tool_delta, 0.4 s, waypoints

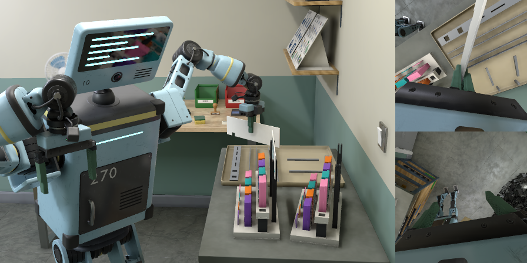R -308 423 1059, -1 100 0, -75 -1 -66, 110. L 216 604 2045, 0 100 1, 74 -1 68, 2. Base. Camera 833, -1 28 96, 100 3 0

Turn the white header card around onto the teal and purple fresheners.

R500500500 L402483446501500450498 B500500500
